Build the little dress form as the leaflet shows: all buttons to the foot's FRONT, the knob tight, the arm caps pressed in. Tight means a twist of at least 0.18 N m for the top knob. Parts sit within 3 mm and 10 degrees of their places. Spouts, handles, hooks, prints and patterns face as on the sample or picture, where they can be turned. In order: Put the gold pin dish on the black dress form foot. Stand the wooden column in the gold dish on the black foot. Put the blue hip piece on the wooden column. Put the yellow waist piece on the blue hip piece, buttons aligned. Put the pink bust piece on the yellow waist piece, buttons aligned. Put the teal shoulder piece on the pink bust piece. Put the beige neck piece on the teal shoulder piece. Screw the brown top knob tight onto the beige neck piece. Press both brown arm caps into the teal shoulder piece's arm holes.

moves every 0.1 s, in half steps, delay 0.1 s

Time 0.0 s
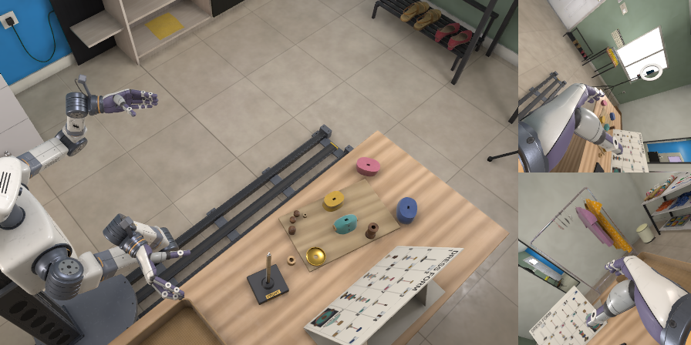C557 R452812374598520491490502400096t515488623i521606624m504606625r487607622l472604602e420882426 L411806520588495453454473416096t515512623i521394624m504394625r487393622l472396602e324876537

hold
R500498500 L500498500
R500490500e500490500 L500490500e500490500
R500480500e500480500 L500480500e500480500
R500470500e499470498 L500470500e499470498
R499462498e499462498 L499462498e500462500
R500452500e501452502 L500452500e501454502
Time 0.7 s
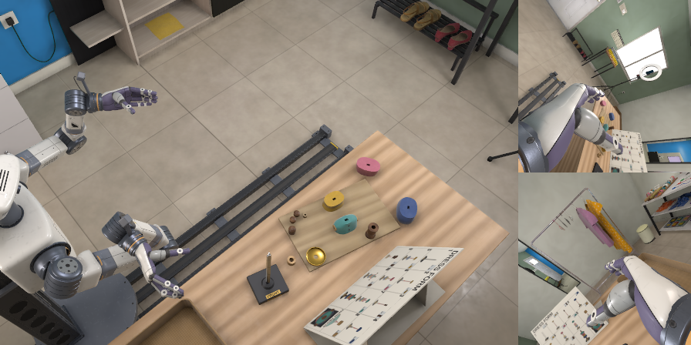C557 R452807374598520491490502400096t515488623i521606624m504606625r487607622l472604602e421875426 L411800520588495453454473416096t515512623i521394624m504394625r487393622l472396602e324870537

R500446500e505444504 L500446500e504448502
R500448500e505446504 L500448500e504448502
R500454500e503454501 L500454500e503454501
R500458500e502458499 L500458500e500458500
R500460500e499460498 L500460500e500460500
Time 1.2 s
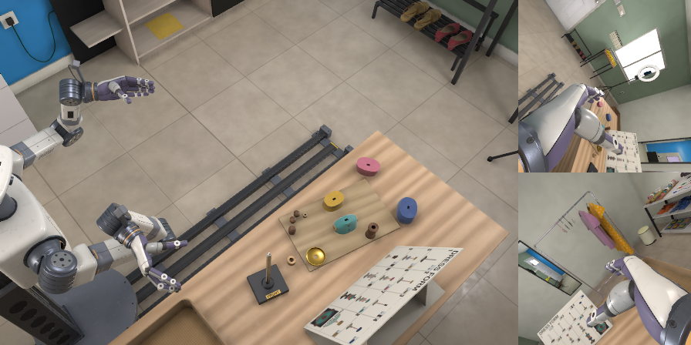C557 R452794374598520491490502400096t515488623i521606624m504606625r487607622l472604602e421862427 L411788520588495453454473416096t515512623i521394624m504394625r487393622l472396602e325857537

R500460500e500460500 L500458500e500460500
R500460500e500460500 L500460500e500460500
R500460500e500460500 L500460500e500460500
R500462500e497462499 L500462500e499462498
R500458500e500458500 L500458500e500458500
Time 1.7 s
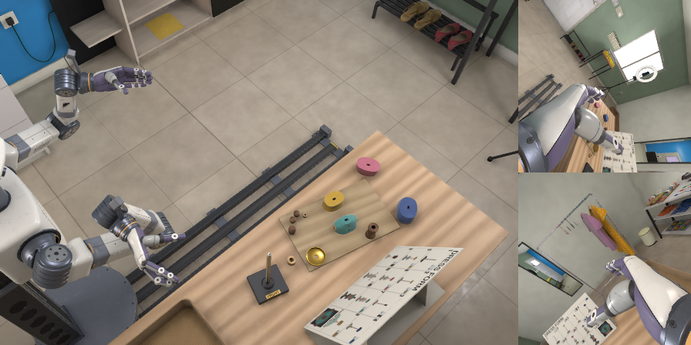C557 R452783374598520491490502400096t515488623i521606624m504606625r487607622l472604602e421851427 L411777520588495453454473416096t515512623i521394624m504394625r487393622l472396602e325846537

R500458500e500460500 L500460500e500460500
R500460500e499460498 L500460500e498460501
R500460500e499460498 L500460500e500458500
R500458500e500458500 L500458500e500458500
R500458500e500456500 L500456500e500458500
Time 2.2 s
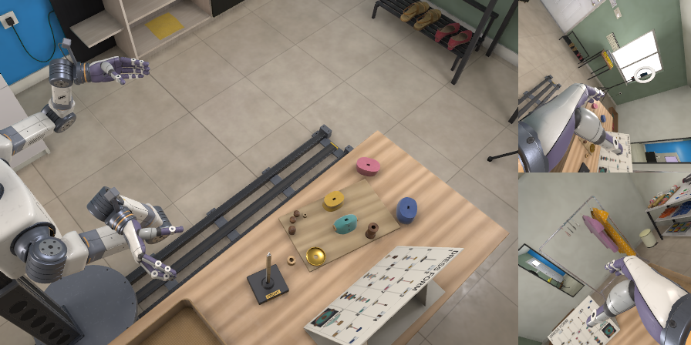C557 R452773374598520491490502400096t515488623i521606624m504606625r487607622l472604602e421841427 L411766520588495453454473416096t515512623i521394624m504394625r487393622l472396602e325836537

R500458500e500458500 L500458500e500458500
R500460500e498460501 L500460500e500460500
R500460500e498460501 L500460500e500460500
R500458500e500458500 L500458500e500458500
R500460500e499460498 L500460500e499460498
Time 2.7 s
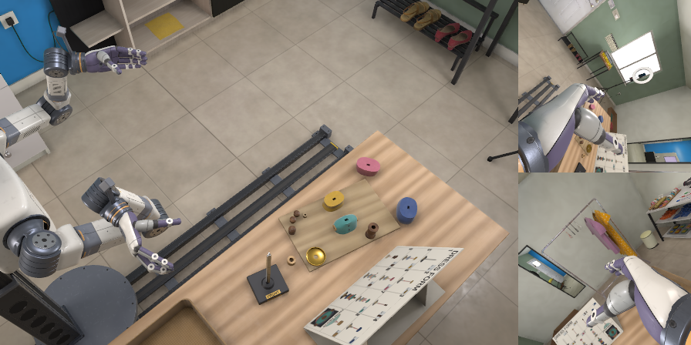C557 R452762374598520491490502400096t515488623i521606624m504606625r487607622l472604602e421830427 L411755520588495453454473416096t515512623i521394624m504394625r487393622l472396602e325825537

R500460500e499462498 L500462500e497460499
R500466500e496468498 L500466500e494464499
R500472500e493476497 L500472500e494470499
R500484500e494486499 L500484500e496482498
L500494500
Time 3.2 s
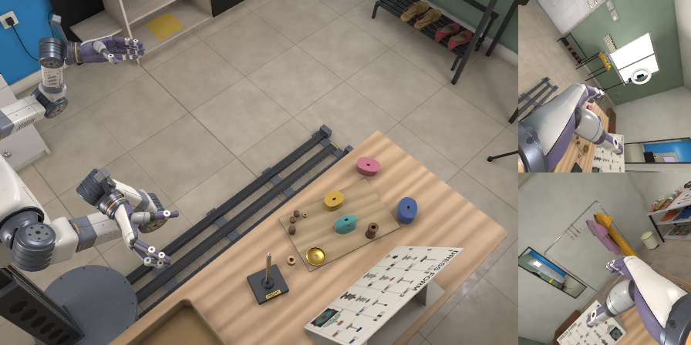C557 R452753374598520491490502400096t515488623i521606624m504606625r487607622l472604602e420822426 L411746520588495453453473416096t515512623i521394624m504394625r487393622l472396602e324816537

hold
hold
hold
hold
hold
B502500497
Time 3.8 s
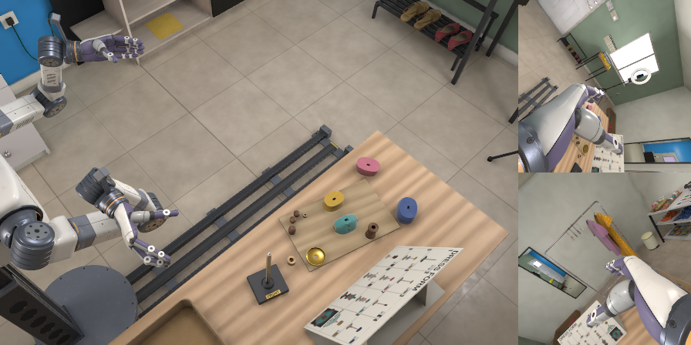C557 R452753374598520491490502400096t515488623i521606624m504606625r487607622l472604602e420822427 L411746520588495453454473416096t515512623i521394624m504394625r487393622l472396602e324816537

B505500491
B509500484
B513500478
B517501472
R503500501 B521501467
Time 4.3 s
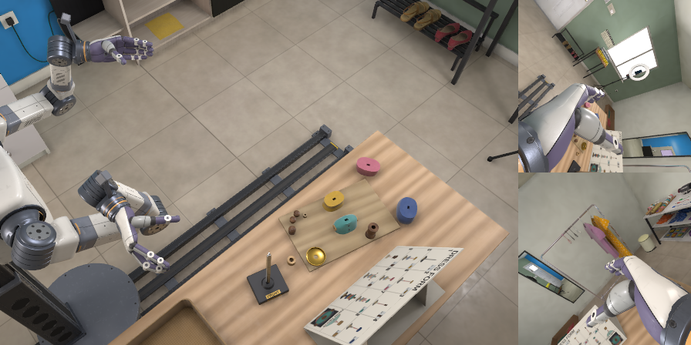C557 R453753368597520485484502401096t515488623i521606624m504606625r487607622l472604602e425822423 L422746516585495447448473419096t515512623i521394624m504394625r487393622l472396602e336816539

B525501461
B529503456
B533504451
B538506446
B542509441
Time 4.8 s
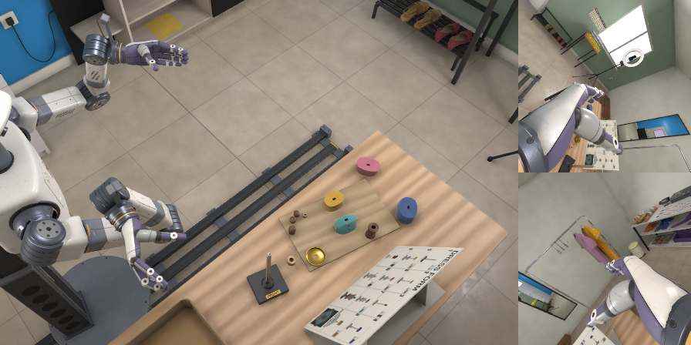C557 R455752356593520468467502406096t515488623i521606624m504606625r487607622l472604602e437822415 L450746507574495433435473429096t515512623i521394624m504394625r487393622l472396602e370816545

B546511436
B549514433
B553519429
B556523426
B558527423
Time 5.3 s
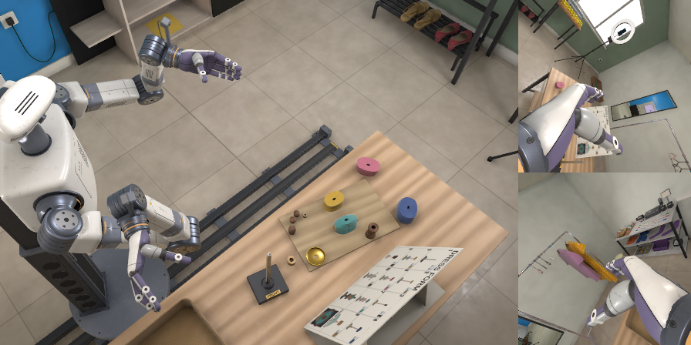C557 R454752344581520445444502417096t515488623i521606624m504606625r487607622l472604602e452822406 L488746492555495416419473448096t515512623i521394624m504394625r487393622l472396602e420816549

B559532421
B559537419
B559542417
B557546417
B555551416
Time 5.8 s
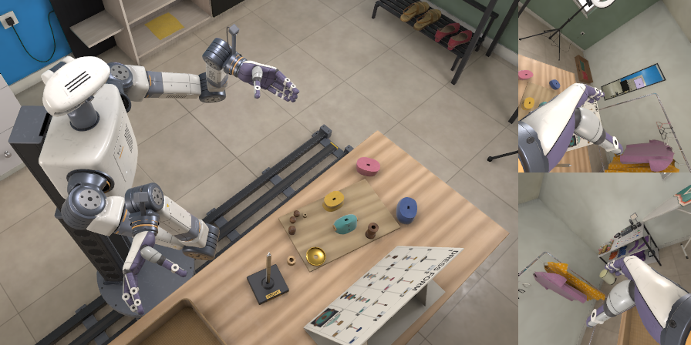C557 R448752342561520423422502438096t515488623i521606624m504606625r487607622l472604602e464822401 L525746472527495404407473475096t515512623i521394624m504394625r487393622l472396602e477816547

B551554416
B547556417
B543558418
B538559419
B534560420
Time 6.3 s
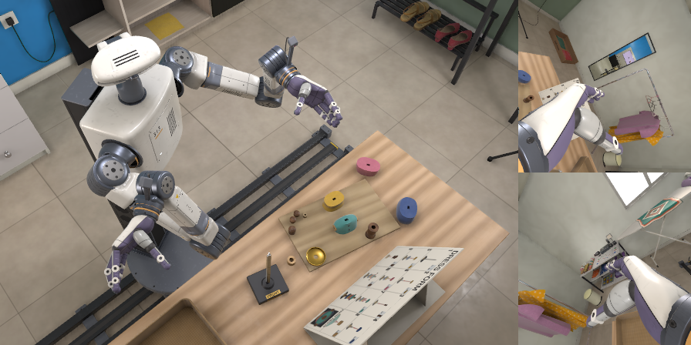C557 R435752353534520408406502465096t515488623i521606624m504606625r487607622l472604602e469822404 L549746453496495400404473505096t515512623i521394624m504394625r487393622l472396602e526816539

B529559422
B523557425
B518555428
B514551433
B511548436
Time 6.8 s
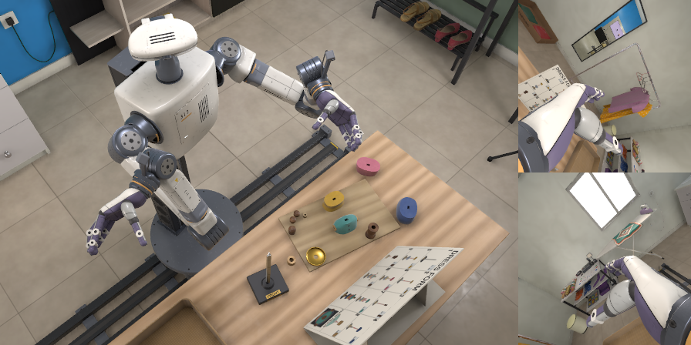C557 R419752373508520402400502493096t515488623i521606624m504606625r487607622l472604602e466822413 L556746438468495405409473532096t515512623i521394624m504394625r487393622l472396602e558816527

B508544440
B505539445
B502535449
B501531454
B500526460
